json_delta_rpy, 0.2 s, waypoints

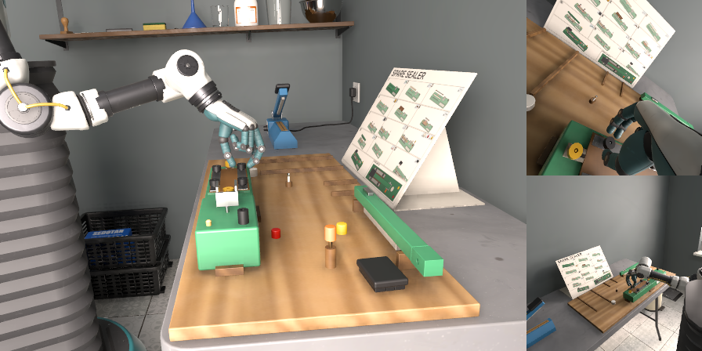R 479 -364 96, 0 -1 -100, 85 -53 0, 24, tips 15 27 124, 24 66 125, 7 66 125, -10 40 65, -21 39 58. Base. Camera 121 -1201 315, 42 87 -27, 89 -45 -5

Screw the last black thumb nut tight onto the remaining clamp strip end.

{"arm": {"position": {"x": -0.1, "y": -0.2, "z": 0.2}, "rotation": {"roll": 0.1, "pitch": -0.2, "yaw": 27.0}, "grip": 0.24, "thumb": {"thumb_x": 0.0, "thumb_y": -0.3, "thumb_z": 0.0}, "index": {"index_x": 0.6, "index_y": 0.5, "index_z": 0.0}, "middle": {"middle_x": 0.0, "middle_y": 0.8, "middle_z": 0.2}, "ring": {"ring_x": 0.0, "ring_y": 0.0, "ring_z": 0.7}, "little": {"little_x": 0.0, "little_y": 0.0, "little_z": 1.2}}}
